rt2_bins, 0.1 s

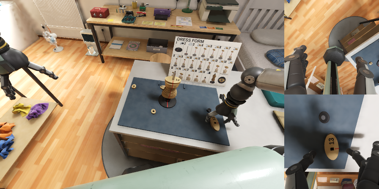R 316 -484 43, -10 2 -99, -26 -97 1, 81, tips 0 -51 145, 23 102 130, 0 47 147, -23 99 132. L 496 343 331, 1 1 -100, 40 -92 0, 126, tips 0 76 145, 23 -74 147, 0 -74 147, -23 -74 147. Base. Camera 97 -15 678, 60 -11 -79, -19 -98 0

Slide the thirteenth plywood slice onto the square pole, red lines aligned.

0 128 128 127 128 128 128 107 128 128 128 128 128 128 128 127 128 128 128 128 128 128 128 128 128 128 0 128 128 128 128 128 128 128 128 128 128 128 128 128 128 128
